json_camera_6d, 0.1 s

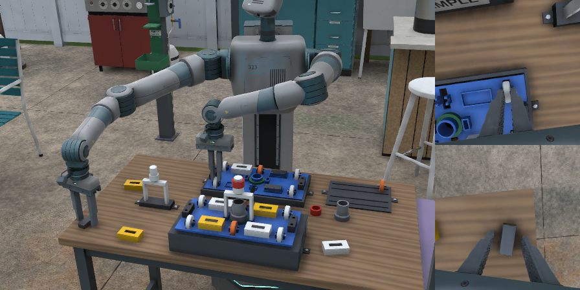R -441 250 1754, 4 90 43, -86 -19 47, 55. L -5 116 1903, 3 90 43, -96 -9 26, 13. Base. Camera 994, -4 -90 -44
{"right": {"position": [-0.441, 0.250, 1.754], "rotation": [-0.509, 0.391, -0.767, -0.860, -0.193, 0.473], "gripper": 0.055}, "left": {"position": [-0.005, 0.116, 1.903], "rotation": [-0.279, 0.423, -0.862, -0.960, -0.093, 0.264], "gripper": 0.013}, "base": [0.000, 0.000, 0.000]}

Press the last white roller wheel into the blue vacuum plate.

{"right": {"position": [-0.441, 0.249, 1.754], "rotation": [-0.509, 0.390, -0.767, -0.860, -0.193, 0.473], "gripper": 0.055}, "left": {"position": [-0.004, 0.117, 1.903], "rotation": [-0.279, 0.425, -0.861, -0.960, -0.092, 0.266], "gripper": 0.000}, "base": [0.000, 0.000, 0.000]}
